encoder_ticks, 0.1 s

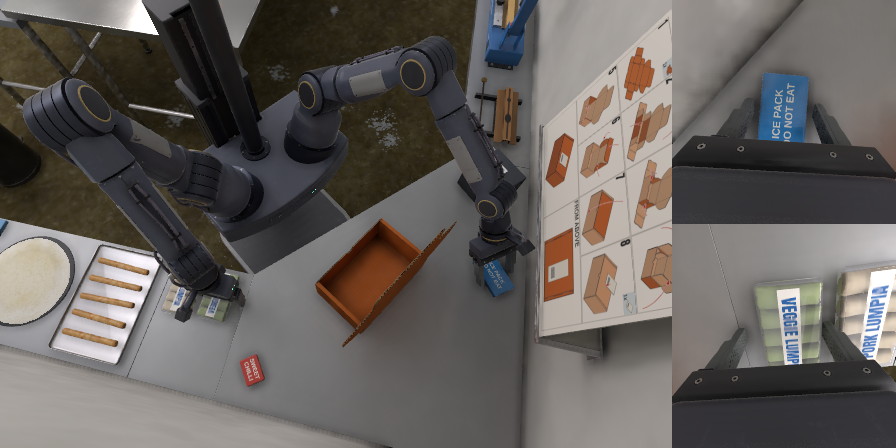R joints -38 3 -60 134 -30 38 57, 283 -329 15, 3 -5 -100, -83 -56 0, 94. L joints -3 48 -10 74 1 27 -26, 689 210 18, 50 -16 -85, -31 -95 0, 74. Torso joints 406. Base. Camera 649 -256 948, -32 26 -91, 66 75 -2
1611,2082,1361,3571,1703,2477,2695,94,2012,2594,1931,2890,2062,2360,1754,74,406,0,0,2048

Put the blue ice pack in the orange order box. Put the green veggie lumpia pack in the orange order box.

1609,2078,1362,3571,1699,2480,2700,63,2011,2594,1931,2890,2062,2360,1754,51,406,0,0,2048
